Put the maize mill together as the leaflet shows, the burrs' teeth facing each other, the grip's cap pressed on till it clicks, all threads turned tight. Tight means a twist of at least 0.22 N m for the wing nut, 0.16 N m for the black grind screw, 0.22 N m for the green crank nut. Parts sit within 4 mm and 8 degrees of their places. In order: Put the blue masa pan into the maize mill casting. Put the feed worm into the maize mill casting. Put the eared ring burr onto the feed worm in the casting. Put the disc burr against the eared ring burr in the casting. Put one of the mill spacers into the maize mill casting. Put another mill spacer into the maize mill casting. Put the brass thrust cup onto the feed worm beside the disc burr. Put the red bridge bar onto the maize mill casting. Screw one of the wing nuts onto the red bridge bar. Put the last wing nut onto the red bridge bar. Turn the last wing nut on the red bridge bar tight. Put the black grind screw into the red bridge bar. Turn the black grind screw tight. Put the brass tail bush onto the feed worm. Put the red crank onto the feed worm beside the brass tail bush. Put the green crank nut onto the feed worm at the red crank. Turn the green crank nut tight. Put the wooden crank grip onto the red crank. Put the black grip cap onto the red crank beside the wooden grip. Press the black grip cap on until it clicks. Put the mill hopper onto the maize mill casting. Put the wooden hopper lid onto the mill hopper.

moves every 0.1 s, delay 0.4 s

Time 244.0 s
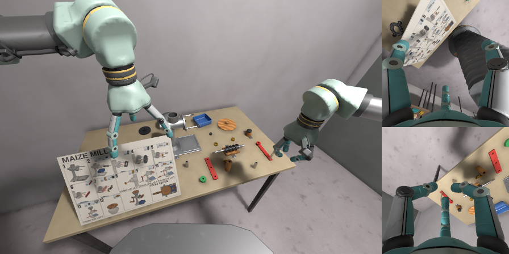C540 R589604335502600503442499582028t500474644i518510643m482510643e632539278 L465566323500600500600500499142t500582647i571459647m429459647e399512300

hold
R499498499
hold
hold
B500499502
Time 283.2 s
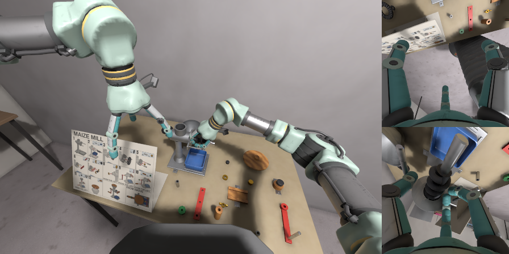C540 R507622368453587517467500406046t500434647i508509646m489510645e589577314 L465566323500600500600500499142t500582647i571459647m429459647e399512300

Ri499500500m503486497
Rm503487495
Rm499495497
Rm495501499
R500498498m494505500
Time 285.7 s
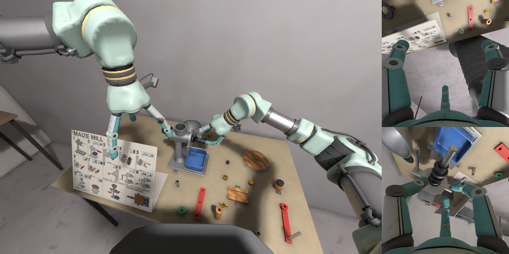C540 R517610364443580519473503404045t500455647i520511647m480512647e603576307 L465566323500600500600500499142t500582647i571459647m429459647e399511299

R518500499514493517500t500503500i500500499m500499500
R518502499514494518500t500503500i501501500m499500500
R517503499515494517500
R517505499515495517500
R517507499516496517500
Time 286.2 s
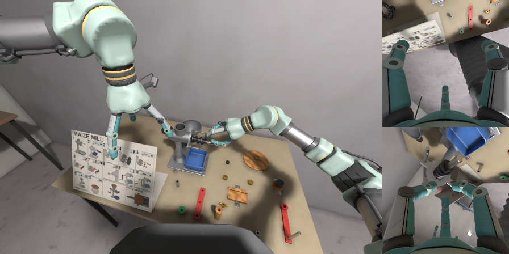C540 R524608364422558523483516403032t500473647i519511647m480512646e612587295 L465566323500600500600500499142t500582647i571459647m429459647e399512299

R517512499516496517500
R516519499516497517500
R516529499517498517500
R513537499516499517500
R503535501513499513500
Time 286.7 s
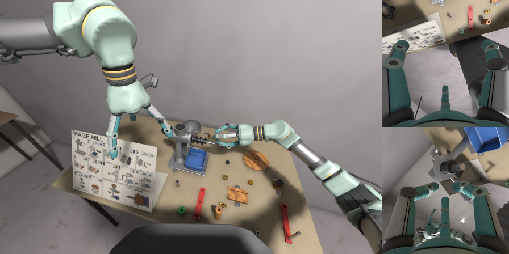C540 R531610364409531526484532407031t500476647i520512647m479512646e614599285 L465566323500600500600500499142t500582647i571459647m429459647e398512300

R491528503508500508500
R488515503
R491507501502500501500
hold
hold
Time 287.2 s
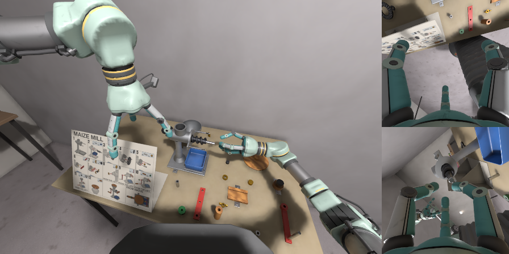C540 R537621365404502527477548415031t500476647i520512647m479512646e605613279 L465566323500600500600500499142t500582647i571459647m429459647e398512300

R500498499
hold
hold
hold
hold
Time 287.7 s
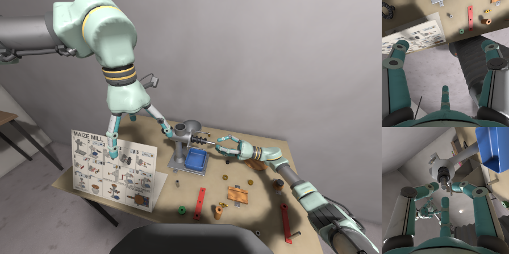C540 R534625366404498527476550417031t500476647i520512647m479512646e601616280 L465566323500600500600500499142t500582647i571459647m429459647e399512300

hold
R496496500500501499500
R492495502
R487495503500501498500
R485497504
R486498503
R488499502
hold
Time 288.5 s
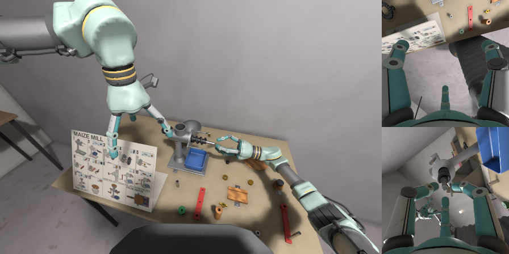C540 R533625366404499527476550417031t500476647i520512647m479512646e601616280 L465566323500600500600500499142t500582647i571459647m429459647e399512300

hold
R499498499
hold
hold
Rt500505500i496497500m504498500
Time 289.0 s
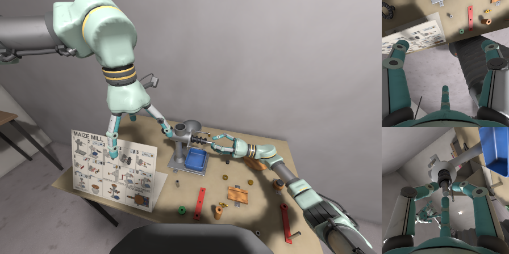C540 R528625368404500528476550417031t500476647i520512647m479512646e598616282 L465566323500600500600500499142t500582647i571459647m429459647e399512299

R499499499
Rt500505500i496497500m504498500
Rt500505500i495498500m504498500
Rt500505500i495498500m504498500
Rt500505500i495498500m504498500
Rt500505500i495497500m504498500
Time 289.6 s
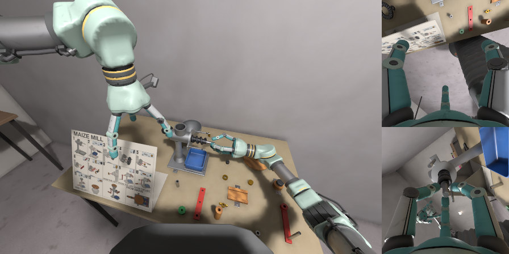C540 R528625368404500528476551417024t500481647i517510647m482510646e598616282 L465566323500600500600500499142t500582647i571459647m429459647e399512300

Rt500505500i495497500m504498500
Rt500501500i499499500m504497500
Rt500504497i494496496m505497497
Rt500511494i486492491m513492492
Rt500513493i483490489m515492490
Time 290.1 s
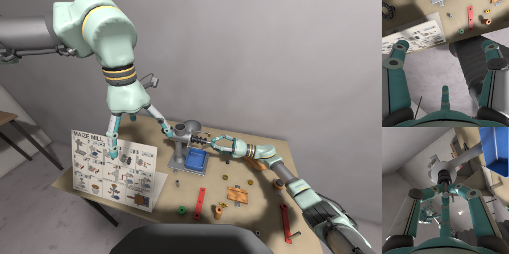C540 R528625368404500528476551417012t500487647i512507647m487508647e598616282 L465566323500600500600500499142t500582647i571459647m429459647e399512300

R499498499i485491490
hold
hold
R498498499
hold
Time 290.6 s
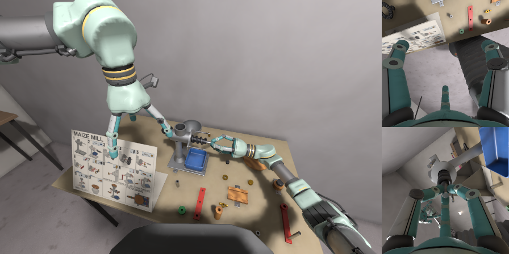C540 R528625368404500528476550417009t500488646i510506646m489507646e598616282 L465566323500600500600500499142t500582647i571459647m429459647e399512300

hold
hold
hold
R499498499
R499496499
R498495499
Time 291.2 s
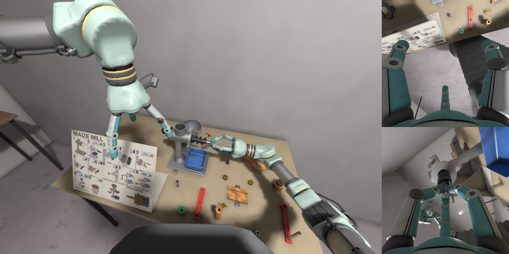C540 R527625368404500528476551417008t500489646i510506646m489507646e598616283 L465566323500600500600500499142t500582647i571459647m429459647e399512300

R498494499
R497495499
R496496499
R494497500
R492497500
R492498501t500512494i484491491m515491491
R492498501t500514493i482490489m516489489
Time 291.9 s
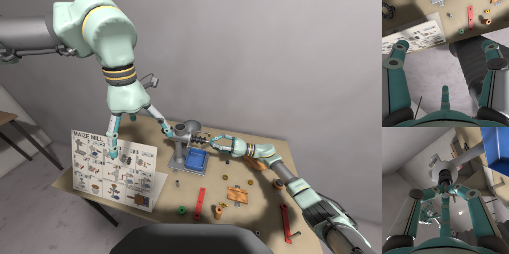C540 R527623368404500528476550417008t500489646i510506646m489507646e598616283 L465566323500600500600500499142t500582647i571459647m429459647e399512299

R492498501t500515491i480489487m518488487
R492498501t500516491i479489486m519488487
R491498501
R491498501
R491498501
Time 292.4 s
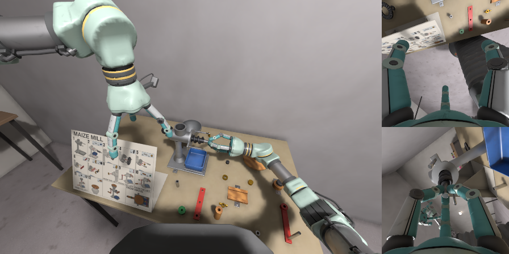C540 R524623369404500528476550417008t500489646i510506646m489507646e597616283 L465566323500600500600500499142t500582647i571459647m429459647e398512299

R492498501
R492498500
R492498500
R492498500
R492498501
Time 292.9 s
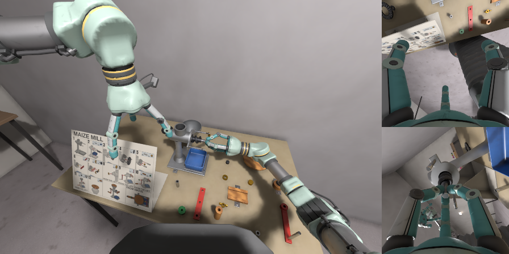C540 R521623370404500528476550417008t500489646i510506646m489507646e595617285 L465566323500600500600500499142t500582647i571459647m429459647e399512299

R492498501
R492498501
R492498501
R492498501
R492498501
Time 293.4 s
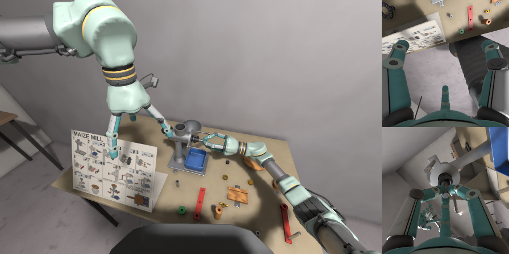C540 R518623370404500528476551417008t500489646i510506646m489507646e593617286 L465566323500600500600500499142t500582647i571459647m429459647e399512299

R493498501
R493498501
R492498500
R492498500
R492498500
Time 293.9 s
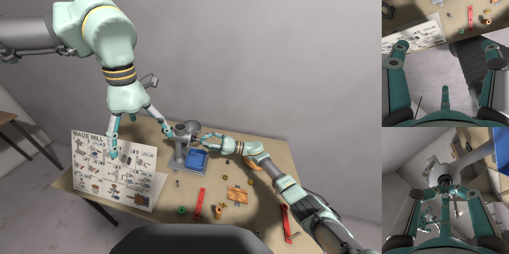C540 R515623371404500528476550417008t500489646i510506646m489507646e591617287 L465566323500600500600500499142t500582647i571459647m429459647e399511299

R492498501
R492498501
R492498501
R492498501
R492498501
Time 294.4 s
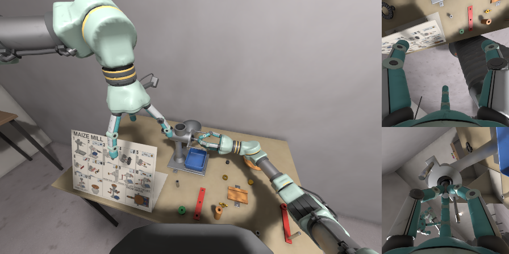C540 R512623372404500528476550417008t500489646i510506646m489507646e589617288 L465566323500600500600500499142t500582647i571459647m429459647e399512299

R492498500
R492498500
R490498501
R500498498
hold
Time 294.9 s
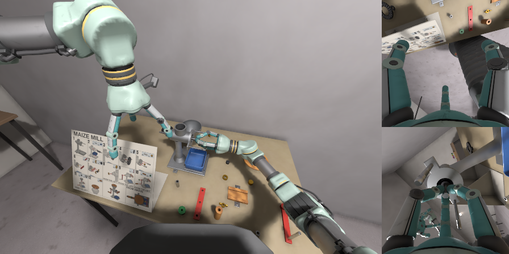C540 R510623373404500528476550417008t500489646i510506646m489507646e587617289 L465566323500600500600500499142t500582647i571459647m429459647e399512299

Ri480488487m520488486
R499498499
hold
hold
R500498498
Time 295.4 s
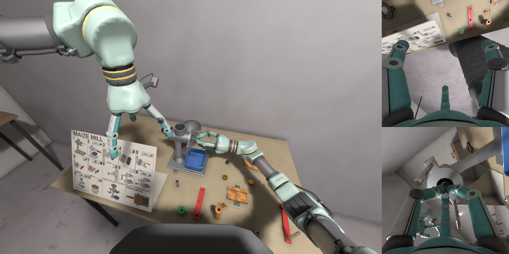C540 R509623373404500528476550417008t500489646i510506646m489506646e587617289 L465566323500600500600500499142t500582647i571459647m429459647e398512300

hold
hold
hold
Rt500510495i486492492m514492492
Rt500502499i497498499m503498499
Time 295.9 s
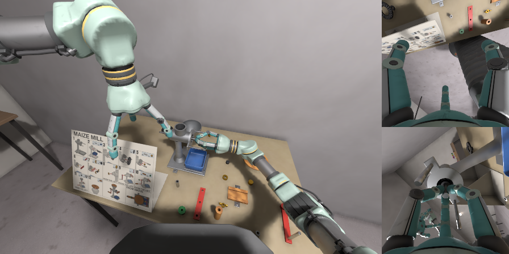C540 R510623373404500528476551417008t500489646i510506646m489506646e587617289 L465566323500600500600500499142t500582647i571459647m429459647e398512299

R499498499t500499500i501500500m499500500
Rt500498500i502501500m498501500
Rt500497499i502502499m497501499
Rt500494500i504503500m495502500
Rt500488500i511506499m490505500
Ri510505501m492505501
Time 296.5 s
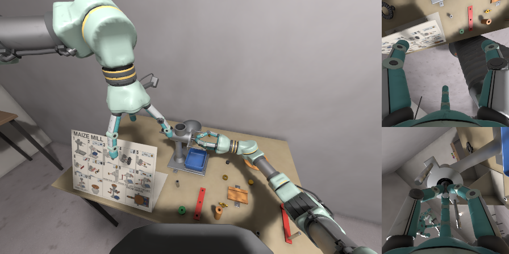C540 R510623373404500528476551417010t500488646i511507647m488507647e587617289 L465566323500600500600500499142t500582647i571459647m429459647e399511299

Ri507503500
hold
hold
hold
hold
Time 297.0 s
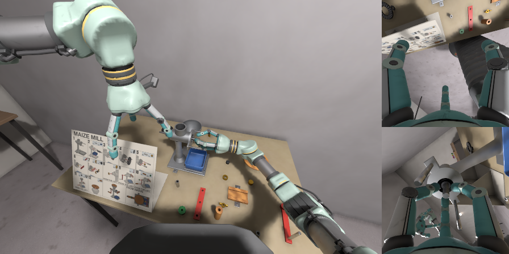C540 R510623373404500528476551417031t500477646i520512646m479511646e587617289 L465566323500600500600500499142t500582647i571459647m429459647e399512299

hold
R503499498
R512499495
R524498492
R536498488
R543498486
R540499487
R530498490
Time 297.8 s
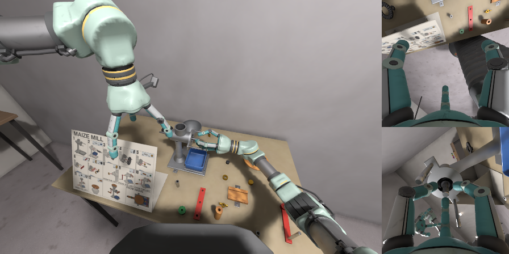C540 R512623372404500528476550417036t500475646i523513646m478513647e588617289 L465566323500600500600500499142t500582647i571459647m429459647e399512299

R516498494
hold
hold
hold
hold
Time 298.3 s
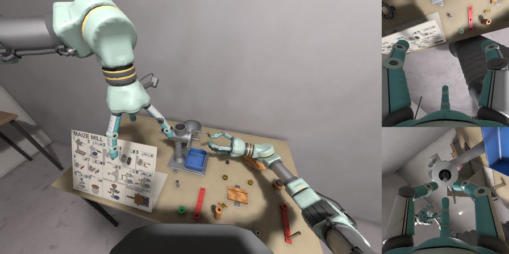C540 R527623368404500528476550417036t500475646i523513646m478513647e598616283 L465566323500600500600500499142t500582647i571459647m429459647e398512300

hold
Rt500495502i504502502m496502501
Rt500479506i517510505m483510505
Rt500460505i532519504m466520504
Rt500453499i537522500m459524499
Rt500464495i534520495m466519495
Rt500480495i521512495
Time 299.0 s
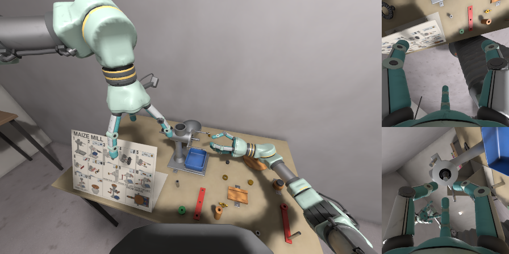C540 R528623368404500528476550417037t500474646i523513647m477513647e599616283 L465566323500600500600500499142t500582647i571459647m429459647e399512300

hold
Rt500497499m497502499
hold
R500498499t500502500i499499500m501500500
R503493499499500497500t500513500i491495500m509495500
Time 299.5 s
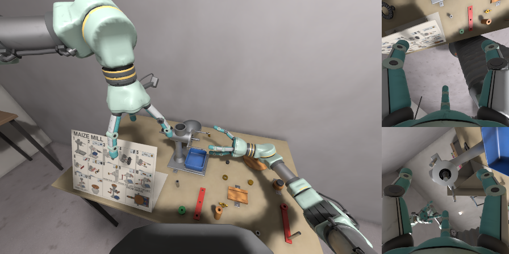C540 R528623368404500528476550417141t500420648i567539648m432539648e599616283 L465566323500600500600500499142t500582647i571459647m429459647e399512300

R506486498498500493500i490494500m510494500
R511476498497500488500t500510499i490495499m509495499
R515467497496500483500t500506499i491495499m509495499
R518462497496500480500t500505500i491495500m510495500
R519460497495500479500t500505500i495497500m505497500
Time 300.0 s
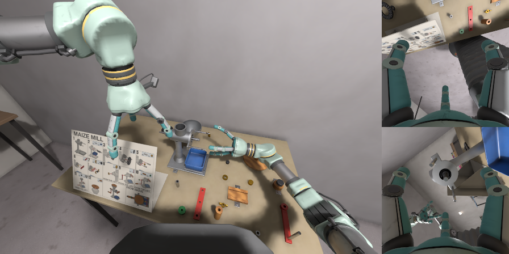C540 R528623368404501528477550417141t500422647i568539647m431539647e599616283 L465566323500600500600500499142t500582647i571459647m429459647e399512300

R518460497495499479500t500506500i496498500m505497500
R518460497495499478500t500498500i497498500m503498500
R518459498495499478500t500502501i489494500m511494500
R518459498495499478500t500502500i499499500m501500500
R517459497495499478500i498499500m502499500
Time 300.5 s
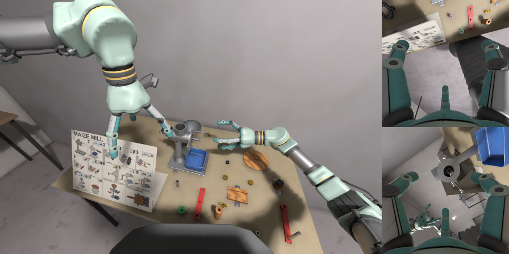C540 R534611367407524527488550414109t500435647i553531647m446531647e612601285 L465566323500600500600500499142t500582647i571459647m429459647e398512300

R517460497495499478500t500503499i505503500m496502500
R515465497496500481500i503502500
R512472498497500485500t500501500
R507482498498500491500
hold
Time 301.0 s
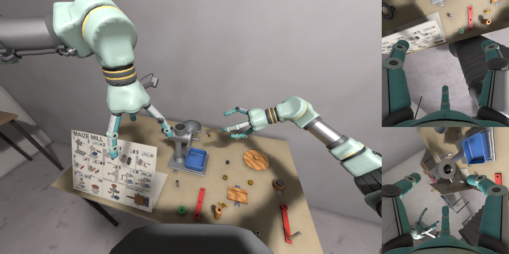C540 R542596367419554523505544410099t500439647i548528647m452528647e620579291 L465566323500600500600500499142t500582647i571459647m429459647e398512299

R500496499499500498500
hold
hold
hold
hold
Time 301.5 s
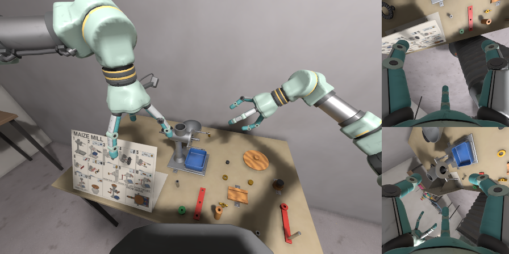C540 R547586366432570520513538409101t500441647i551529647m450529647e620565295 L465566323500600500600500499142t500582647i571459647m429459647e399512300

hold
R498499498
hold
hold
R499499499
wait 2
B501502502
B503510509
B506524521
B510538533
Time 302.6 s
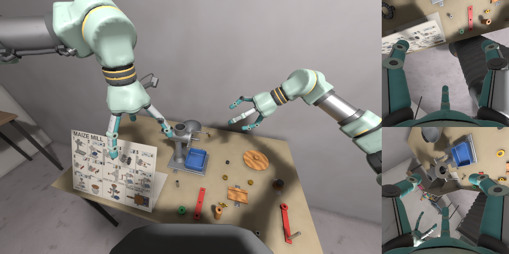C540 R547586366432571519513538408101t500441647i551529647m450529647e619565295 L465566323500600500600500499142t500582647i571459647m429459647e398512299

R489498500500499499500 B513550544
B514558550
B514560552
B514557549
B512549543
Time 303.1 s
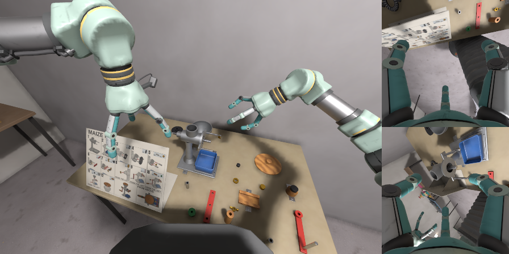C540 R545586367432570519513538408101t500441647i551530647m450529647e619565294 L463565323499600500600501499142t500582647i571459647m429459647e398512301

B509537533
B506523521
B504510510
B506509510
B514518520
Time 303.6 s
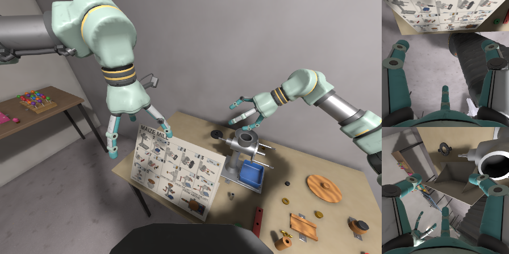C540 R548586365432571519514538408101t500441647i551530647m450529647e625564292 L465566322501600500600499499142t500582647i571459647m429459647e404511299

B523532533
B529543543
B533550550
R491498501 B534552552
B532549549
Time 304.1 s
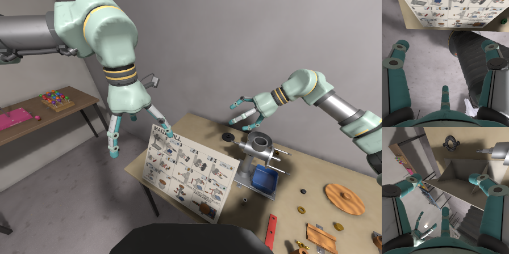C540 R546586367431570519513539409101t500441647i551530647m450529647e617565295 L464565323499600501600501499142t500582647i571459647m429459647e397512302

B528542542
B521532532
B513519521
hold
hold
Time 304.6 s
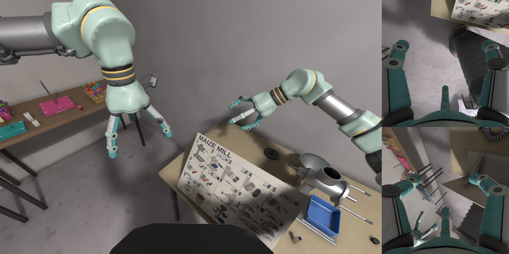C540 R547586365432571519514537408101t500441647i551530647m450529647e625564290 L465566322501600499600499499142t500582647i571459647m429459647e404512297

hold
hold
hold
hold
hold
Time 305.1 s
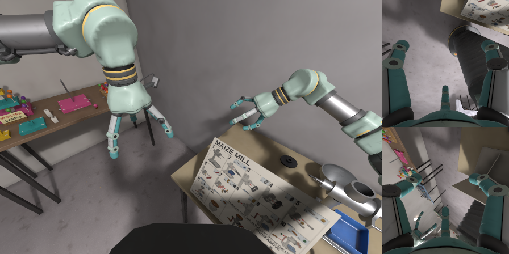C540 R548586366432571519514538409101t500441647i551530647m450529647e620565295 L466565322500600500600500499142t500582647i571459647m429459647e399511299

hold
hold
hold
hold
hold
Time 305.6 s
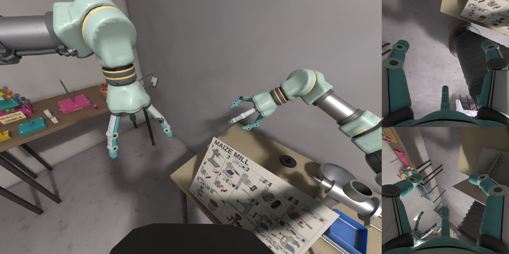C540 R547586366432571519514538408101t500441647i551530647m450529647e620565295 L465566323500600500600500499142t500582647i571459647m429459647e399512299

R502510499499500496500
R505523499498500491500
R511539498497499485500
R514550498496499482500
R516557498495499480500
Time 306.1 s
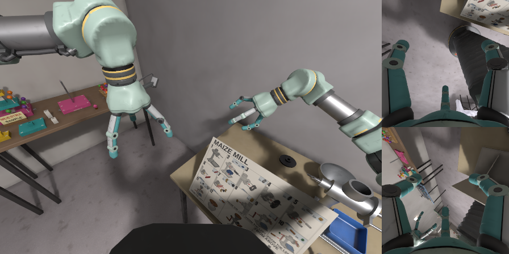C540 R547586366432571519514538409101t500441647i551530647m450529647e619565296 L465566323500600500600500499142t500582647i571459647m429459647e398512300

R516559498495499479500
R517560498495499478500
R516560498495499478500
R516560498495499478500
R516559498495499478500
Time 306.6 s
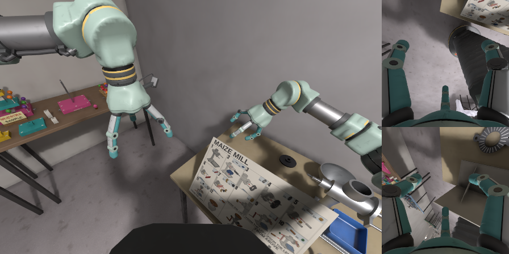C540 R553605366449585514522529407101t500441647i551530647m450529647e618565297 L465566323500600500600500499142t500582647i571459647m429459647e398512300

R516559498494499478500
R516558498495499479500
R514549498496500482500
R510537498497500486500
R506521498498500492500
